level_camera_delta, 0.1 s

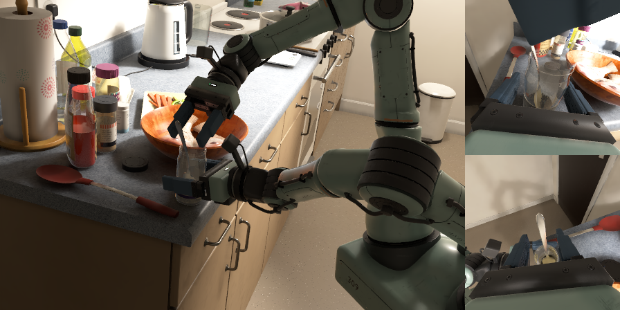R -44 434 945, -42 53 -73, -86 1 51, 55. L -50 535 970, -84 21 49, 50 0 86, 86. Camera 587, 4 45 89, 100 -9 0

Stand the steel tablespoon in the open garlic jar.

R511493517500500500500 L520493488500500500500
